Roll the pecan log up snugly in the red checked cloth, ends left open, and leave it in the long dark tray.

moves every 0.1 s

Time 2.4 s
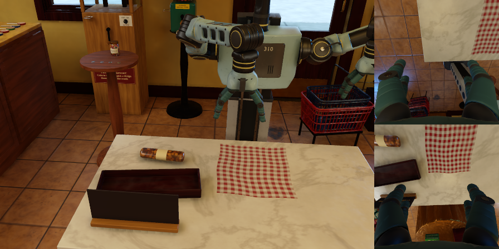C529 R540614467500600500599500486112t519434631i519566631m481566631r481434631e505572536 L652620514500600500401500514112t519566631i519434631m481434631r481566631e694578576

hold
hold
hold
hold
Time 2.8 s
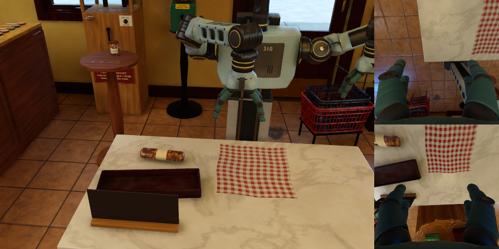C529 R539614468500600500599500486112t519434631i519566631m481566631r481434631e506572535 L651620515500600500401500514112t519566631i519434631m481434631r481566631e695578576

hold
hold
L499501502500502500500
L498503503500507502500
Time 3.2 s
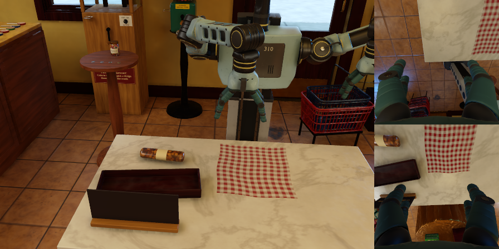C529 R540614467500600500599500486112t519434631i519566631m481566631r481434631e506572535 L652620514500600500401500515112t519566631i519434631m481434631r481566631e695578576

L497508503500516504500
L495514502500526506500
L491521502499538508500e508529493
L484526501498549510500e508535488
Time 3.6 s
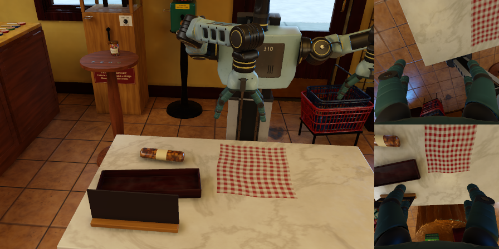C529 R540614467500600500599500486112t519434631i519566631m481566631r481434631e506572535 L650625515493600501410493543112t519566631i519434631m481434631r481566631e697583575

L474529501496560511500e507541481
L464530501493569511500e505543474
L455528502491578510500e500542466
L448526504488585509500e494538459
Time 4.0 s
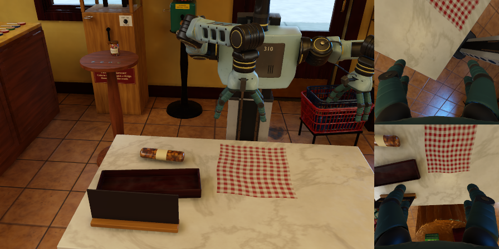C529 R540614467500600500599500486112t519434631i519566631m481566631r481434631e506572535 L639635515483598504467490594112t519566631i519434631m481434631r481566631e699596569

Re502500499 L444523506487590506500e489530453
L444520509486592504500e485521450
L447516510485592501500e481509449
Re503501499 L453514512486589498500e478499452
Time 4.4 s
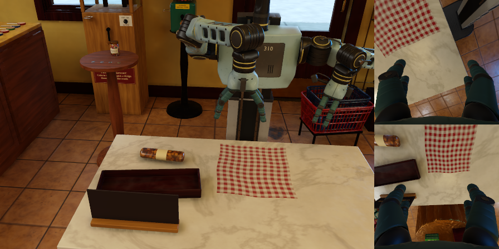C529 R540614467500600500599500486112t519434631i519566631m481566631r481434631e506572535 L621641517484599506562505578112t519566631i519434631m481434631r481566631e695605553

Re503501500 L461513513487582495500e477491457
L470511512489572493500e478486464
L479509511491561493500e481486472
R499499502 L486507509494548493500e483486478
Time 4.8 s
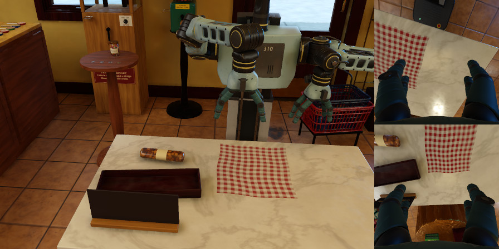C529 R540614467500600500599500486112t519434631i519566631m481566631r481434631e506571535 L612645520495600502599504510112t519566631i519434631m481434631r481566631e688601541

L491505506496534494500e487489484
L495502504497520496500e493493491
Le497497496
hold
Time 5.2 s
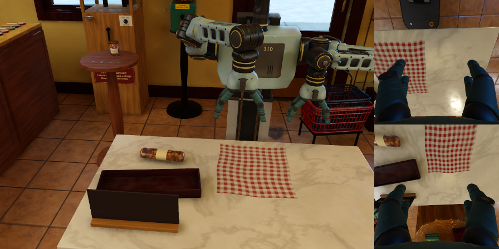C529 R540614467500600500599500486112t519434631i519566631m481566631r481434631e506571536 L611646521500600500599500487112t519566631i519434631m481434631r481566631e685599537

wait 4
L499500502
L498499502
hold
hold
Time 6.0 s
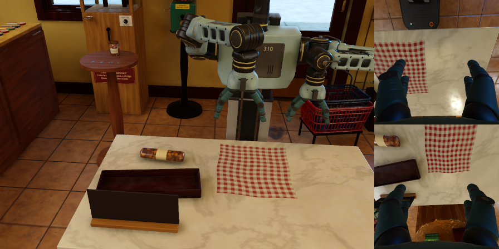C529 R540614467500600500599500486112t519434631i519566631m481566631r481434631e506571536 L610646521500600500599500487112t519566631i519434631m481434631r481566631e685599537

hold
hold
R494503506500496500500t500512500i500488500m500488500r500512500
R486507511500491500500
R474514521500483500500t500511500i500489500m500489500r500511500
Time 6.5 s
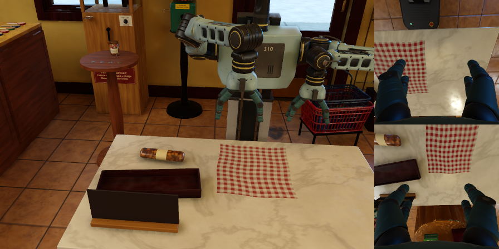C529 R538615468500600500599500490098t519443632i519558632m481558632r481442632e504571536 L611646521500600500599500487112t519566631i519434631m481434631r481566631e685599537

R462520530500475500500t500501500i500498500m500498500r500502500
R454526537500468500500t500510501i500484501m500484501r500516501
R450529541500465499500t500502500i500497500m500497500r500503500
R448531542500463499500t500511501i500483501m500483501r500517501
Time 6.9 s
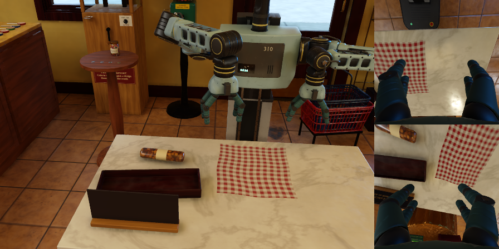C529 R526622478500600500598500520079t519451632i519547632m481547632r481453632e484571543 L610646521500600500599500487112t519566631i519434631m481434631r481566631e685599537

R448532542501463500500t500497499i500503499m500503499r500497499
R448534542501463500500t500498499i500504499m500504499r500495499
R449536542501463500500
R449538541501463500500r500496499
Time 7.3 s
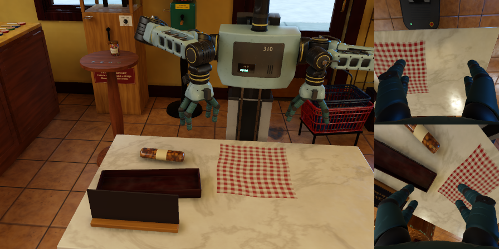C529 R509633491500600499582500557082t519450631i519548632m481548632r481451632e466577555 L610646521500600500599500487112t519566631i519434631m481434631r481566631e685599537

R450539541501464501500i500502499
R451541540501464501500
R452544539500465501500
R454548538500467500500
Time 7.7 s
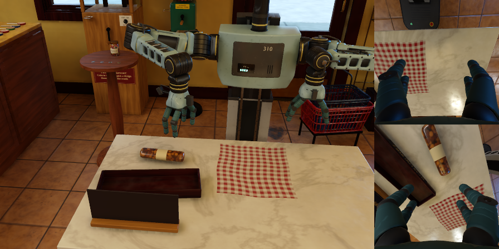C529 R493646503500600500553500585084t519450631i519550631m481550631r481450631e453587569 L610646521500600500599500487112t519566631i519434631m481434631r481566631e685599537

R457551536500469500500
R465553530501474501500
R473551524501479501500
R483542515500487501500 L501500501
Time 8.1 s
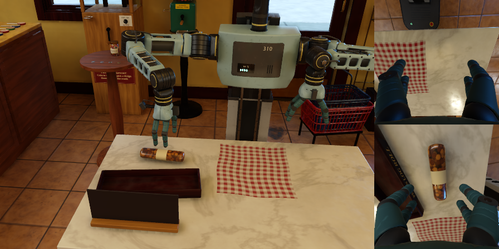C529 R480662513500600500525500597084t519450631i519550631m481550631r481450631e448596581 L610646521500600500599500487112t519566631i519434631m481434631r481566631e685599537

R491531509500493500500
R496518504
hold
R500502501
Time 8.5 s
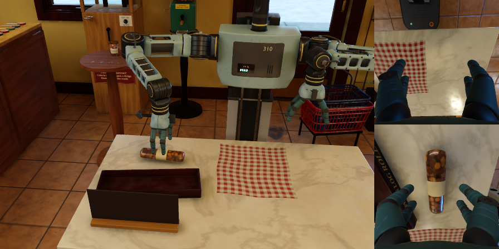C529 R478671515501600500519500598084t519450631i519550631m481550631r481450631e447599583 L610646521500600500599500487112t519566631i519434631m481434631r481566631e685599537

hold
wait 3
R501499502
hold
hold
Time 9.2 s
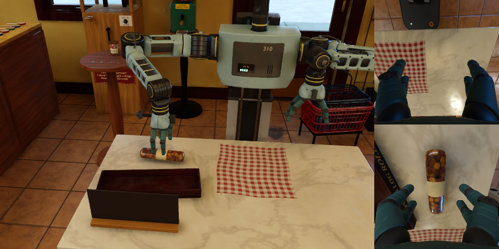C529 R478671515500600500519500598084t519450631i519550631m481550631r481450631e447599583 L610646521500600500599500487112t519566631i519434631m481434631r481566631e685599537

hold
hold
R500506500500499501500t500505500i500494500m500496500r500505500
R500514499
R500525498t500505500i500494500
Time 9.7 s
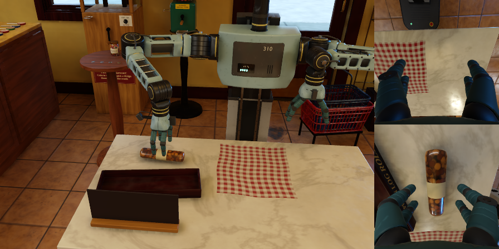C529 R478673515500600500518500598076t519454631i519546631m481547631r481453631e447599583 L610646521500600500599500487112t519566631i519434631m481434631r481566631e685599537

R500531498t500505500i500494500m500496500r500505500
R500529499t500504500m500496500r500505500
R500522500t500503500m500496500
R500512501t500501500i500498500m500499500r500501500
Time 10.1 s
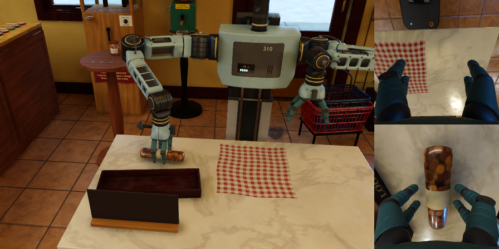C529 R478682514500600501518499598067t519458631i519541631m481543631r481458631e448600579 L610646521500600500599500487112t519566631i519434631m481434631r481566631e685599537

Rt500505500i500492500m500494500r500507500
Rt500501500i500500501m500498500r500501500
Ri500501500
hold
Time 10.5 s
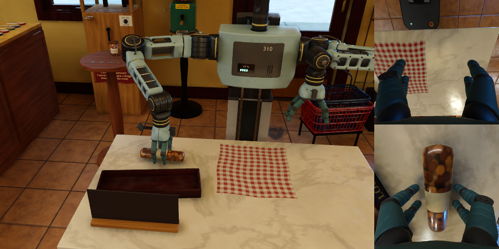C529 R478683514500600500518500598064t519460631i519540631m481541631r481460631e448601579 L610646521500600500599500487112t519566631i519434631m481434631r481566631e685599537

Rt500499500
Rt500512500i500492500m500491500r500508500
Ri500492500
Rt500511500i500492500m500491500r500508500
Rt500507500i500493500m500492500r500507500
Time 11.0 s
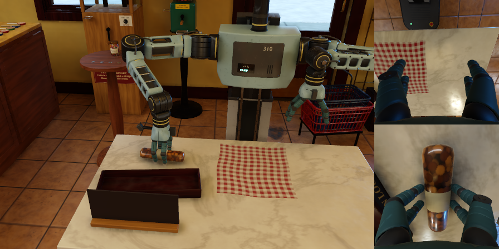C529 R478683514500600500518500598047t519471631i519534631m481533632r481466631e448601579 L610646521500600500599500487112t519566631i519434631m481434631r481566631e685599537

Ri500493500m500492499r500507500
Rt500507500i500493500m500492499r500507500
Rt500509499m500492499
Rt500511497r500507499
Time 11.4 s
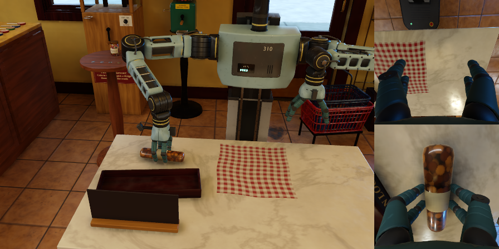C529 R478683514500600500518500598043t519473632i519532632m481531632r481471632e448601579 L610646521500600500599500487112t519566631i519434631m481434631r481566631e685599537

Rt500511497m500492499r500508499
R501500501r500508499
hold
hold
hold
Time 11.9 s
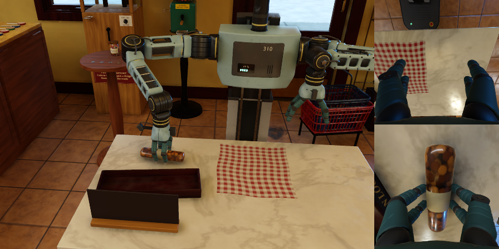C529 R478683514500600500518500598041t519475631i519533632m481532632r481474631e448601579 L610646521500600500599500487112t519566631i519434631m481434631r481566631e685599537

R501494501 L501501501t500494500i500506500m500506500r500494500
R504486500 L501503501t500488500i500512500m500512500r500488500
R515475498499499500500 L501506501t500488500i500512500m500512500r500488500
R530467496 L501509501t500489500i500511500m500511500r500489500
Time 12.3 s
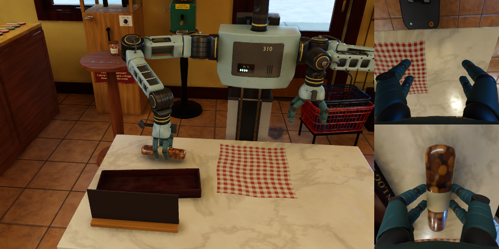C529 R480678514500600500517500598041t519476631i519533632m481532632r481474632e448600580 L610647521500600500599500487093t519554631i519445631m481445631r481555631e685599537

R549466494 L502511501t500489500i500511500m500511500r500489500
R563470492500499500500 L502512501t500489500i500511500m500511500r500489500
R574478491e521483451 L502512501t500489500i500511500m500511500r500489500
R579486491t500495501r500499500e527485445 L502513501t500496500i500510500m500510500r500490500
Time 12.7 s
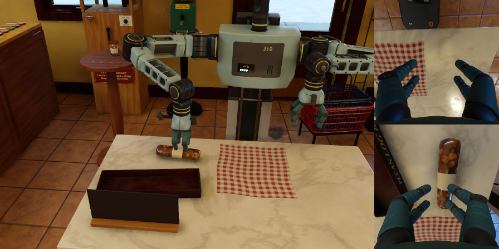C529 R499669511499600500517501599028t519483629i519527631m481524631r481479631e451596570 L610651521500600500599500487067t519541631i519457631m481457631r481543631e685600537

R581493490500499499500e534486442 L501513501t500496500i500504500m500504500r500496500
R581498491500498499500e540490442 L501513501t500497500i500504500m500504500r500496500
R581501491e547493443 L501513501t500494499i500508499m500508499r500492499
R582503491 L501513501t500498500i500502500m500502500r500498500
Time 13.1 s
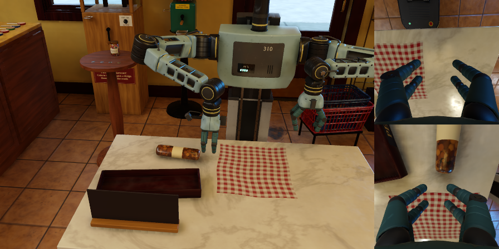C529 R525669508499600500515500599035t519475631i519526631m481523631r481475631e463592552 L611656521500600500599500487056t519536631i519464631m481464631r481536631e685602537

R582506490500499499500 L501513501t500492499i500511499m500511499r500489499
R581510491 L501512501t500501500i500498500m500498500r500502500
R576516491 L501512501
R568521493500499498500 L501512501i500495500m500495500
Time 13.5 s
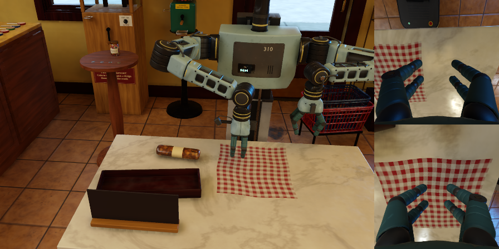C529 R550672504499600501514500599036t519474631i519526631m481523631r481475631e482593536 L611660521500600500599500487055t519536631i519465631m481465631r481535631e685604537

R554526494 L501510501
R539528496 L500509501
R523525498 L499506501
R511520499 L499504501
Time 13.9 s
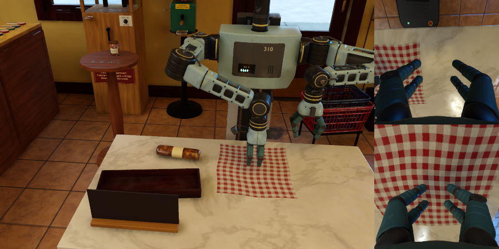C529 R563680503500600501513499599036t519474631i519526631m481523631r481475631e495599530 L612663521500600500599500487057t519537631i519463631m481463631r481537631e686605538

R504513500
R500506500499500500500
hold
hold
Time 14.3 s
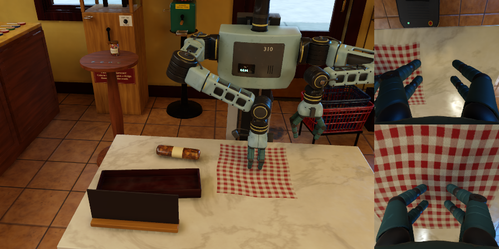C529 R563683503500600500513500599036t519474631i519526631m481523631r481475631e497601530 L612663521500600500599500487057t519537631i519463631m481463631r481537631e686605538

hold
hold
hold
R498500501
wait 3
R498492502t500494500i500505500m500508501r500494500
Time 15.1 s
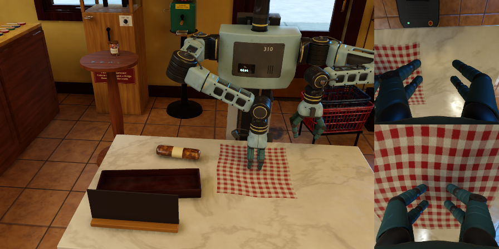C529 R563683503500600500513500599036t519474631i519526631m481523631r481475631e496601530 L612663521500600500599500487057t519537631i519463631m481463631r481537631e686605538

R493483503t500483500i500517500m500520501r500482500
R479472506t500476500i500524500m500526500r500475500
R463466509500501500500e463477516
R446469514500502500500m500512499e449477525
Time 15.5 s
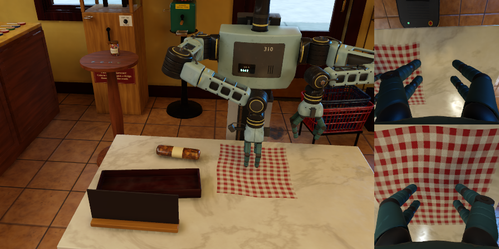C529 R558676504500600500514500599077t519453632i519546632m481545632r481454632e490597532 L612663521500600500599500487057t519537631i519463631m481463631r481537631e686605538

R435475517500503500500
R428483519500503500500
R425489519501503500500
R424494519501503500500
